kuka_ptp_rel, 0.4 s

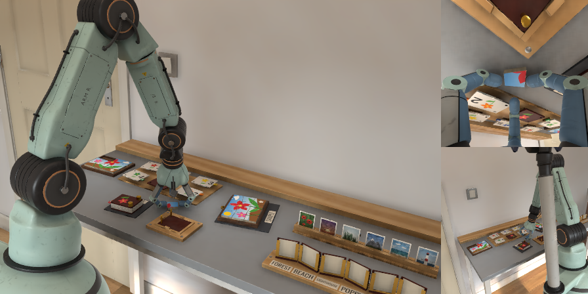R joints 15 13 134 49 19 -156, 353 -46 810, 21 15 -97, -12 98 13, 42, tips 0 -30 133, 25 14 132, -25 14 132. Torso joints 182. Base. Camera -587 -695 1427, 83 43 -36, 47 -88 3

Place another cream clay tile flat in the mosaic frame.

PTP_REL {A1 0.00, A2 0.14, A3 0.00, A4 0.29, A5 -0.09, A6 -0.30}
GRIP(32.4)
SET_thumb({thumb_x 0.0, thumb_y 5.9, thumb_z 0.0})
SET_index({index_x -4.9, index_y -3.0, index_z -0.2})
SET_middle({middle_x 5.5, middle_y -2.1, middle_z -0.2})
